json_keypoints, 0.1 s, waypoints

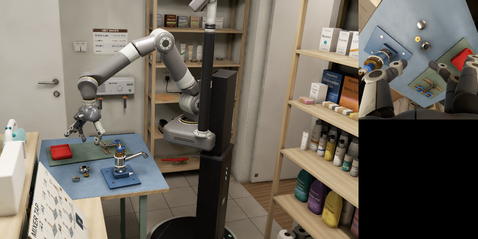R 417 426 181, 1 1 -100, 100 -4 1, 54, tips 0 -40 176, 30 120 161, 0 37 177, -30 122 159. Base. Camera -563 1661 834, 37 -87 -33, -91 -40 5
{"arm": {"points": [415.9, 424.7, 301.2, 380.0, 427.4, 180.9, 453.9, 424.1, 181.5], "thumb": [0.0, -39.9, 175.5], "index": [30.3, 120.0, 161.1], "middle": [0.0, 37.3, 177.4], "ring": [-30.3, 122.3, 159.2]}, "base": [0.0, 0.0, 0.000]}

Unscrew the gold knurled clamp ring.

{"arm": {"points": [366.6, 415.5, 341.2, 340.2, 441.8, 220.9, 394.1, 387.8, 221.4], "thumb": [0.0, -41.2, 175.7], "index": [30.3, 125.4, 156.1], "middle": [0.0, 38.6, 177.6], "ring": [-30.3, 125.4, 156.8]}, "base": [-0.2, 0.0, -0.001]}
